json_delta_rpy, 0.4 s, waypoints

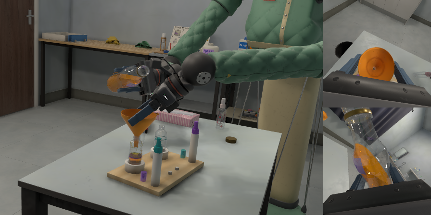R 928 -138 225, 96 -28 -5, -7 -42 91, 58. L 1051 75 175, 43 -59 -69, -80 -59 1, 88. Base. Camera 1727 756 449, -73 -64 -25, -67 73 9

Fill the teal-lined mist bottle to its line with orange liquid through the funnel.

{"right": {"position": {"x": -0.1, "y": -0.1, "z": 0.6}, "grip": 0.49}, "left": {"position": {"x": -0.1, "y": 0.3, "z": 8.2}, "rotation": {"roll": 0.1, "pitch": -0.1, "yaw": 0.0}, "grip": 0.78}}
